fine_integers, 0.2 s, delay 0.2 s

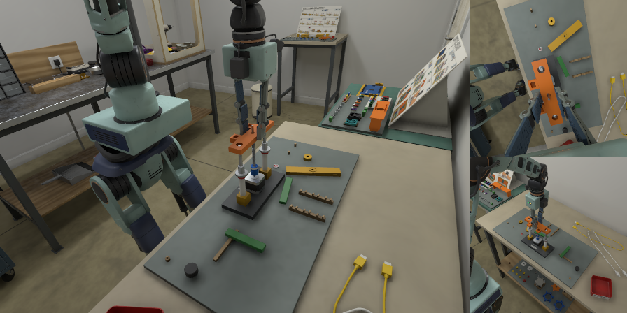R 442 -4 203, 0 0 -100, 100 -1 0, 32. Base. Camera 714 -480 475, -48 70 -53, 85 53 -7
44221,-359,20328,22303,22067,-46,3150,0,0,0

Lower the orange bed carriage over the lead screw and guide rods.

44252,-333,19483,22296,22071,-43,0,-12,-7,-1
